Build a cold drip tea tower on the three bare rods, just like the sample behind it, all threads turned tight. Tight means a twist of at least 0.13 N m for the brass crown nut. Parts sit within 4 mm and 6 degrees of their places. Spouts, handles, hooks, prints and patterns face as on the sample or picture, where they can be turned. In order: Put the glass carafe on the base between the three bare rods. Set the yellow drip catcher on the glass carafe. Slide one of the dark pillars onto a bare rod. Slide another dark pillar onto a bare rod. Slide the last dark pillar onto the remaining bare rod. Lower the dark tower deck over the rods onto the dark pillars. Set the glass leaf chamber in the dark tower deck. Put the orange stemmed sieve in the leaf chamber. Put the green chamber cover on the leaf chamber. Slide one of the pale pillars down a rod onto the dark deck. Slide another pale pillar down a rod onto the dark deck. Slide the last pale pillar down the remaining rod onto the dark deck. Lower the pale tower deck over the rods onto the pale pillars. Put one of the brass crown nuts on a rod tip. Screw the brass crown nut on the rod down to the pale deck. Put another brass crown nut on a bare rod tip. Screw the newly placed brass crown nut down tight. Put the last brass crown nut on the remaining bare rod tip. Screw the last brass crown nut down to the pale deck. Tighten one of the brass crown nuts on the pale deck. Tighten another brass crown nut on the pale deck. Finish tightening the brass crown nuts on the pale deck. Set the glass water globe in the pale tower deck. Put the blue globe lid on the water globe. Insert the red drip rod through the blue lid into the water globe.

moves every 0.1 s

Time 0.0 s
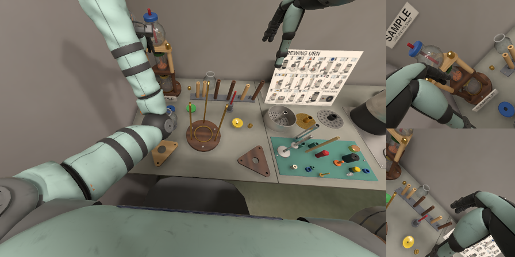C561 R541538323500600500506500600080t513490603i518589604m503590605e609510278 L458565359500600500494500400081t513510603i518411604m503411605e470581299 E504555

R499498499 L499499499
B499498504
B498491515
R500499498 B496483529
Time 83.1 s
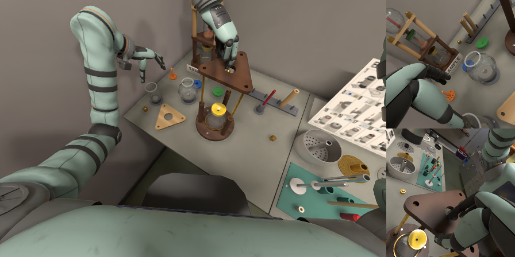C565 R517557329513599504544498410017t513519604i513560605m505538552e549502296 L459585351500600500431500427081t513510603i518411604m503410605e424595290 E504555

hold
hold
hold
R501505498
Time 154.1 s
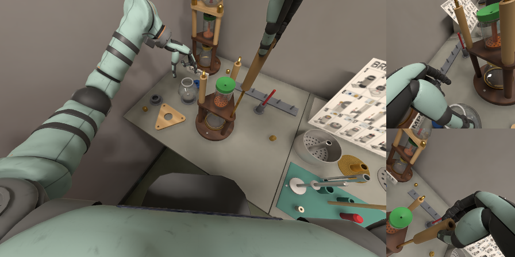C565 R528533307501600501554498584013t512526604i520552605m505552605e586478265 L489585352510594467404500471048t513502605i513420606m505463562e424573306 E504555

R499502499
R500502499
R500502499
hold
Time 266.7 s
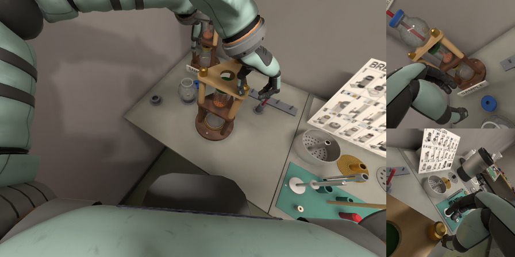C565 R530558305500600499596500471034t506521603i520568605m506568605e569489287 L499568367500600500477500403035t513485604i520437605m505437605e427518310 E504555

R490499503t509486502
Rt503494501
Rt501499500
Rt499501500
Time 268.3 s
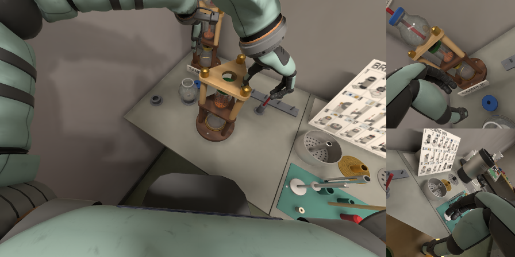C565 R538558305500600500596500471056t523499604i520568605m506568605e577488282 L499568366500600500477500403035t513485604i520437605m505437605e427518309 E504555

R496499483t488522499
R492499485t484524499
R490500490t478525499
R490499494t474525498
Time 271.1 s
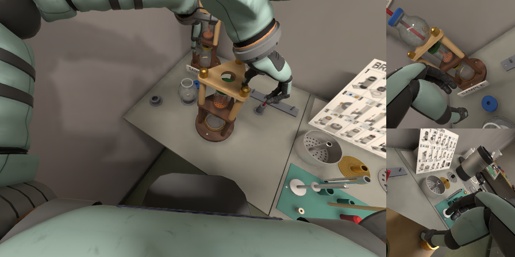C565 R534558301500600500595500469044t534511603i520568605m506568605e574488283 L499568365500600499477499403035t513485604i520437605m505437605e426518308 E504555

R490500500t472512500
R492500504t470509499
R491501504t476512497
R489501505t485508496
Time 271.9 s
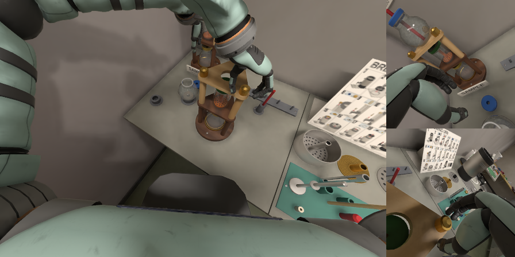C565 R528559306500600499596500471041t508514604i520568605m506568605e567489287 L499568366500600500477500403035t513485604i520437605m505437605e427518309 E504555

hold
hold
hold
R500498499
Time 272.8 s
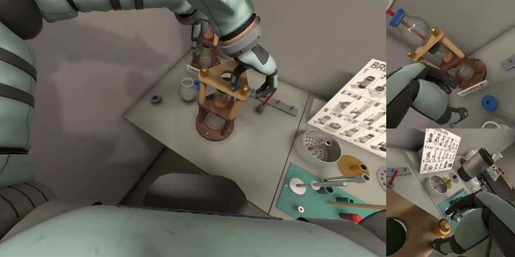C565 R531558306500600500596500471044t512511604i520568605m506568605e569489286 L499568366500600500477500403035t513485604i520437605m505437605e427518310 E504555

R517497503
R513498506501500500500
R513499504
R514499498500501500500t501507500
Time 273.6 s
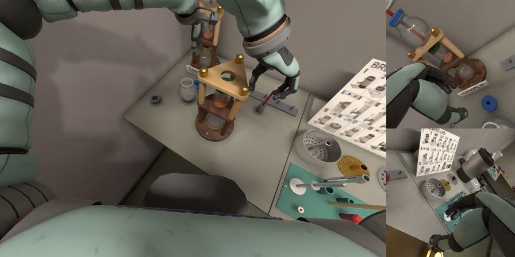C565 R539558304500600500595500470040t516515604i520568605m506568605e577488282 L499568366500600500477500403035t513485604i520437605m505437605e426518309 E504555

R491499487500500500500t492502499e497505506
R487500493t495498500
R486500500t498496501
R488500505500501500500t500495501
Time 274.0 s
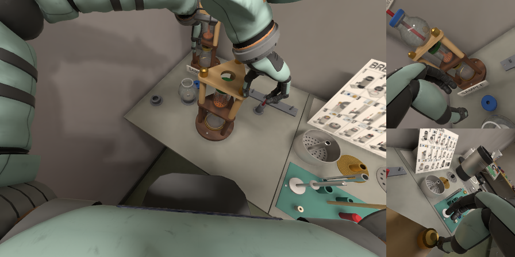C565 R534559302500600500595500469038t509517604i520568605m506568605e575489285 L499568367500600500477500403035t513485604i520437605m505437605e427518310 E504555

R492500509t502493501
R495499512t504491501
R491499512t508489501
R486500510t512488501
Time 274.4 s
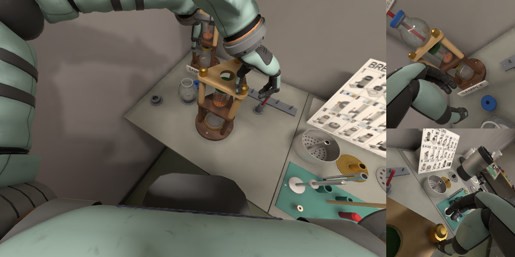C564 R531559306500600500595500469041t505515604i520568605m506568605e571490288 L499568367500600500477500403035t513485604i520437605m505437605e427519311 E504555

R489500507t513490501
Rt503499500
Rt499503500
Rt497504500
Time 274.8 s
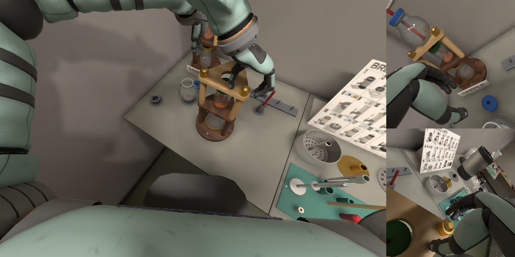C565 R529559307500600500595500469048t515508604i520568605m506568605e569490287 L499568366500600500477500403035t513485604i520437605m505437605e427518309 E504555

hold
hold
hold
hold
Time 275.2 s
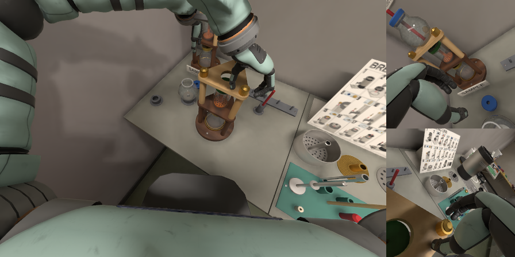C565 R529559307500600500595500469045t513510604i520568605m506568605e569490288 L499568366500600500477500403035t513485604i520437605m505437605e427518310 E504555

R500499499
hold
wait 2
R507498497
R514497496
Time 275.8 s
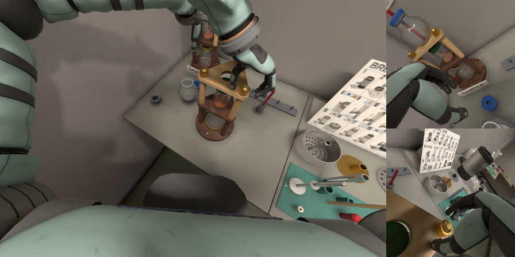C565 R529559307500600500595500469045t513510604i520568605m506568605e570490287 L499568366500600500477500403035t513485604i520437605m505437605e427518310 E504555

R514497500
R512498504
R513499503t501504500
R514500499t502508500
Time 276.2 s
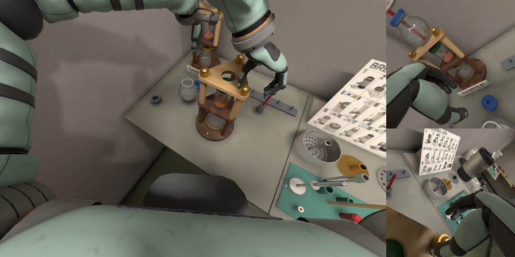C565 R536558308500600500595501469053t511503604i520568605m506568605e575489285 L499568366500600500477500403035t513485604i520437605m505437605e427518310 E504555

R513500494t503511500
R512500489t503515500
R509500485t502519500
R505500483t499523499
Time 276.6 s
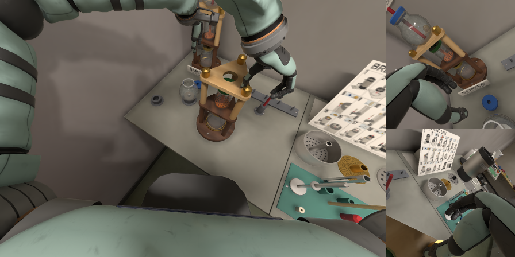C565 R539558306499600501595501469059t517496604i520568605m506568605e579489283 L499569366500600500477500403035t513485604i520437605m505437605e428518309 E504555

R500500484t495527499
R495500487t491530498
R493500492t487532497
R492500497t485532497
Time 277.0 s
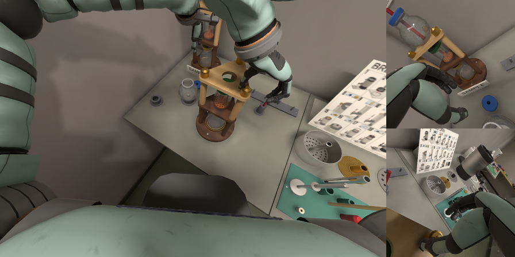C565 R535558303499600501595501468053t527502603i520568605m506568605e576489283 L499569366500600500477500403035t513485604i520437605m505437605e427518308 E504555

R495500501t482530496
R497500504t483526496
R494500504t483523495
R490500501t484519495
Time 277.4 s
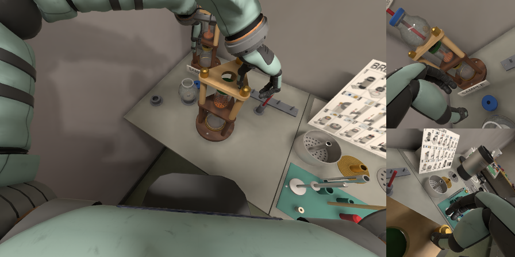C565 R531559307500600501595501468036t518519603i520568605m506568605e571490286 L499568366500600500477500403035t513485604i520437605m505437605e427518309 E504555

R493500498t485514496
Rt485507497
Rt485502498
Rt485499499
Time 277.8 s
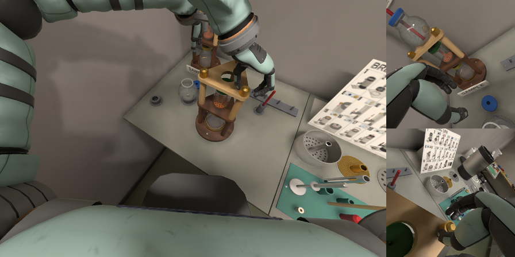C565 R529559307500600501595501468029t514526602i520568605m506568605e569490286 L499569366500600500477500403035t513485604i520437605m505437605e427518308 E504555

R500498494t486497499
Rt493496500
Rt505490502
Rt511489503
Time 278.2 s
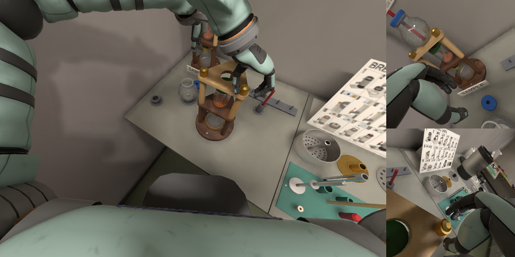C565 R529559307500600501595500469035t500520602i520568605m506568605e569490288 L499568366500600500477500403035t513485604i520437605m505437605e427518310 E504555

Rt512491502
R500496499t508494501
R500489497
R501482497
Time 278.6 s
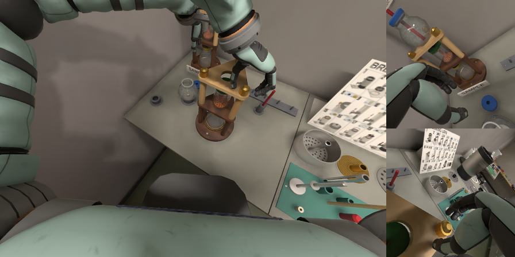C565 R529558307500600500595500469044t512512604i520568605m506568605e569489286 L499568366500600500477500403035t513485604i520437605m505437605e427518309 E504555

R505479499500498500500
R512481501500494500500
R524488502500489500500
R534497503500484499500
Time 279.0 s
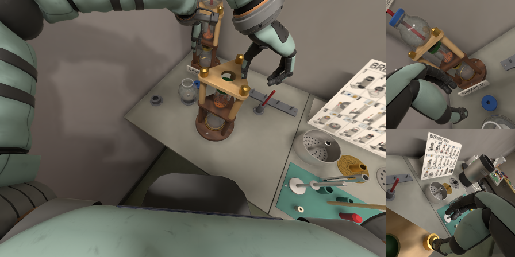C565 R533550308499600501597501475045t512511604i520568605m506568605e573484280 L499568366500600500477500403035t513485604i520437605m505437605e427518310 E504555

R538505504500481500500
R538512504500481500500
R537520505501482500500
R535526506501482500500
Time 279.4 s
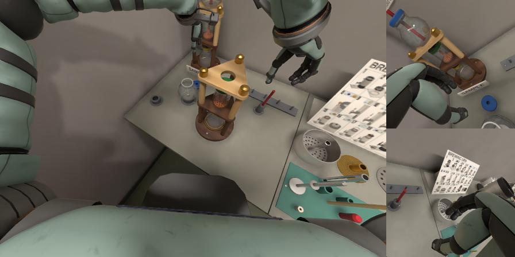C565 R552556311499600500600501507045t512511604i520568605m506568605e588486275 L499568366500600500477500403035t513485604i520437605m505437605e427518310 E504555

R533532505501481500500
R532536504501481500500
R532536502501481500500
R532534501500482499500
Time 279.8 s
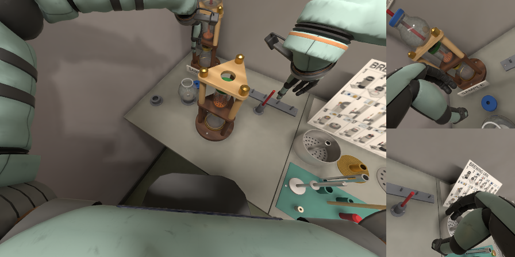C565 R566572313498600501593501535045t512511604i520568605m506568605e602494271 L499568366500600500477500403035t513485604i520437605m505437605e427518310 E504555

R532531500500482499500
R529527499500483499500
R522520498500487499500
R514512498501492499500
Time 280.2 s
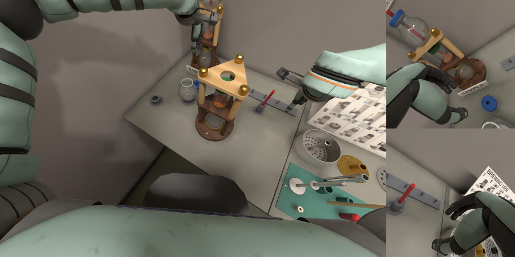C565 R578584313499600499583501556045t512511604i520568605m506568605e613503264 L499568366500600500477500403035t513485604i520437605m505437605e426518310 E504555

R506505499
hold
R499498499500500500500
hold
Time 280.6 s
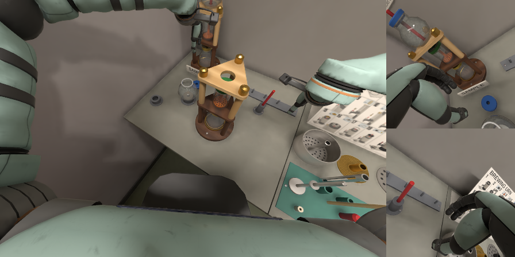C565 R581586313500600500580500560045t512511604i520568605m506568605e615504262 L499568367500600500477500403035t513485604i520437605m505437605e427518310 E504555

hold
hold
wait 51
L501497497
L506493492
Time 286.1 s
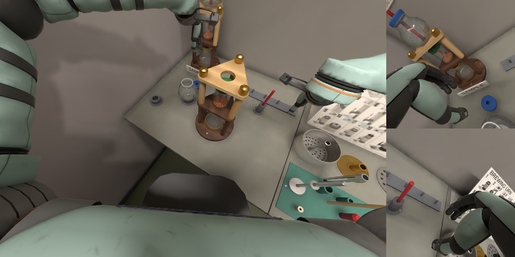C565 R581586313500600500580500560045t512511604i520568605m506568605e615504262 L499568366500600500477500403035t513485604i520437605m505437605e427518310 E504555

L513488486500501500500
L522483478500502500500
L524482476500502500500
L515488485
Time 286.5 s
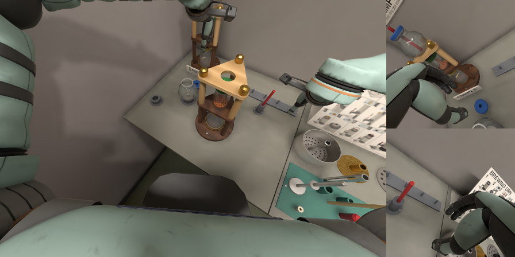C565 R581586313500600500580500560045t512511604i520568605m506568605e615504262 L508562358500600500475500403035t513485604i520437605m505437605e432513309 E504555

hold
hold
hold
hold
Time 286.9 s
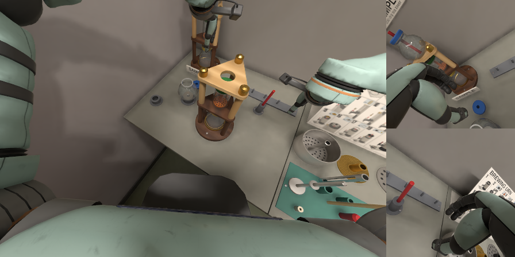C565 R581586313500600500580500560045t512511604i520568605m506568605e615504262 L509562357500600500475500403035t513485604i520437605m505437605e433513309 E504555

L499498498
R499497499
hold
hold
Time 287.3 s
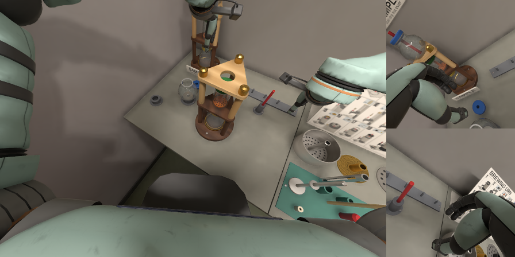C565 R581586313500600500580500560045t512511604i520568605m506568605e615504262 L509561357500600500475500403035t513485604i520437605m505437605e432513309 E504555

L514489485500502500500
L529480470500503500500
L533475465500502500500
L532474466500502500500
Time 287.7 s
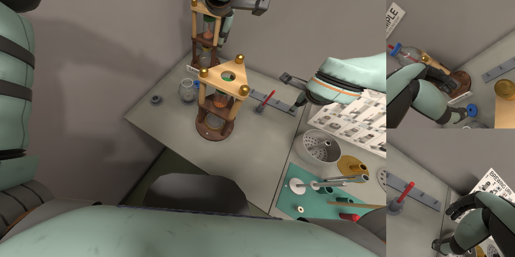C565 R581586313500600500580500560045t512511604i520568605m506568605e615504262 L519555347500600500472500404035t513485604i520437605m505437605e440507307 E504555

L527477471500502500500
L520483477500502499500
L512496484500502499500
L506508491
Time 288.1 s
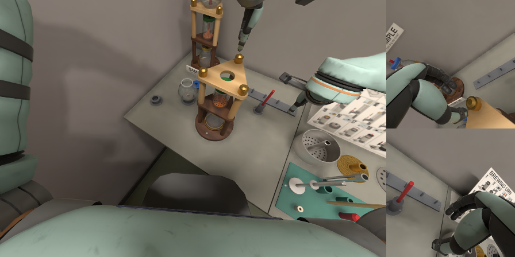C565 R581586314500600500580500560045t512511604i520568605m506568605e614504263 L529549338500600500469500405035t513485604i520437605m505437605e447502304 E504555

L502515496
L500518498
L499517499
L498514499
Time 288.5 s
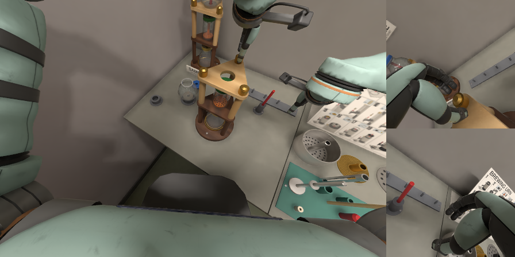C565 R581586314500600500580500560045t512511604i520568605m506568605e615504262 L530556337500600500469500405035t513485604i520437605m505437605e448505305 E504555

L498507499
L499501498
hold
hold
Lt500497500i500502500m500503500
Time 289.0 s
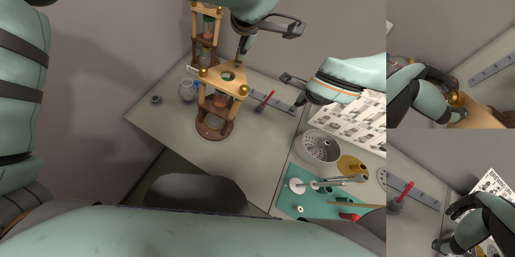C565 R581586314500600500580500560045t512511604i520568605m506568605e615504263 L530559336500600500469500405035t513485604i520437605m505437605e448506306 E504555

L498499500t500495500i500504500m500505500
Li500504500m500505500
Lt500496500i500505500m500505500
Lt500496500i500504500m500505500
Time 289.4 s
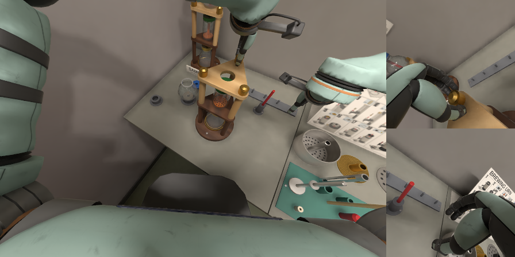C565 R581586314500600500580500560045t512511604i520568605m506568605e615504262 L530559337500600500469500405026t513480604i519441605m505442605e448506306 E504555

Lt500496500i500504500m500505500
Lt500496500i500505500m500505500
Lt500496500m500501500
Lt500496499i500502499m500503499
Lt501485496i499506498m500507497
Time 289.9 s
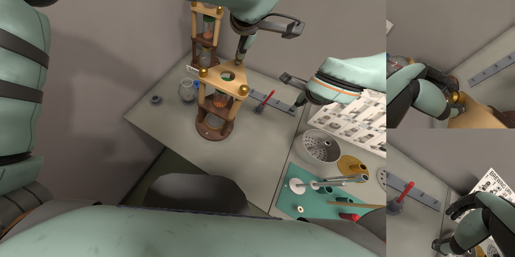C565 R581586313500600500580500560045t512511604i520568605m506568605e615504262 L530559337500600500469500405019t513478605i520445606m505446606e448506306 E504555

Lt503475490i499511496m499512494
Lt503473489i498513496m499513494
L499498499500501500500i498514495m499514494
L499498500500505500500
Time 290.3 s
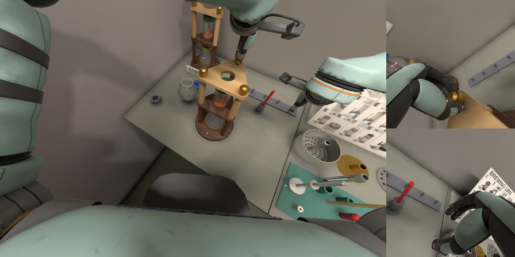C565 R581586314500600500580500560045t512511604i520568605m506568605e615504263 L530559337500600500468500405016t513475604i520446605m504447605e448506306 E504555

R499499499 L499498500500510500500t503477491i498512496m500513495
L499498499500512500500t502480493i499510497m501510496
L499498499500512500500t501482493i499509497m501509496
L499498499500512500500
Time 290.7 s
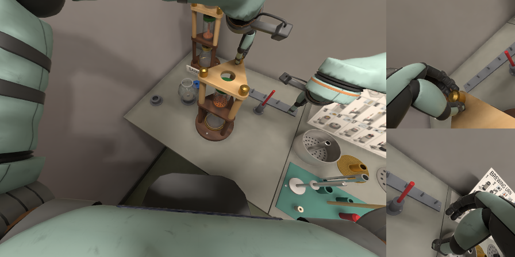C565 R581586313500600500580500560045t512511604i520568605m506568605e615504262 L530559337500600500453500412016t514476604i520446605m505447605e444510308 E504555

L499498499500513500500
L499498499500513500500
L499498498500511499500
L499498498500507499500
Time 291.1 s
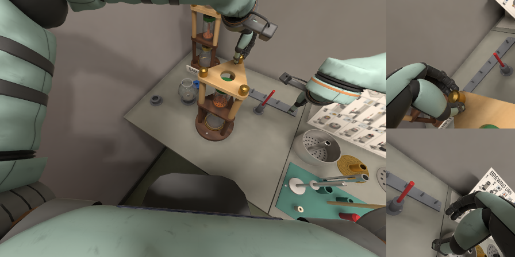C565 R581586313500600500580500560045t512511604i520568605m506568605e615504262 L530559337500600500437500422016t513476604i520447605m506447605e441514310 E504555

hold
hold
L499498499500506500500t501478492i498511497m499511495
L499498499500513500500t502473489i498513496m499513494
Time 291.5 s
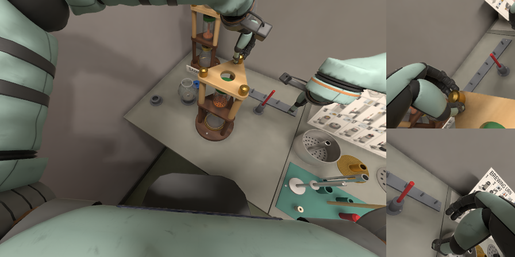C565 R581586313500600500580500560045t512511604i520568605m506568605e615504262 L530559337500600500432500426016t513476604i520447605m505447605e440515310 E504555

L499498499500515500500t502472488i498513495m499514493
L499498499500515500500t502471488i498515495m499515493
L499498499500515500500
L499498499500514500500
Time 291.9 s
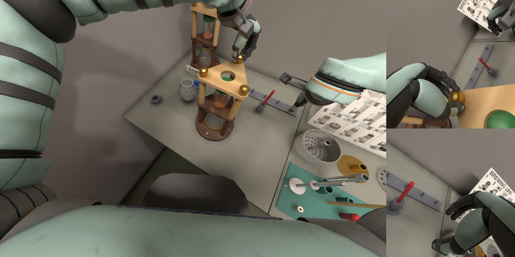C565 R581586313500600500580500560045t512511604i520568605m506568605e615504262 L530559337500600500416500446015t513475604i521448605m503448605e438521312 E504555

L499498499500508500500
hold
hold
L499498498500506500500t502471487i496514494
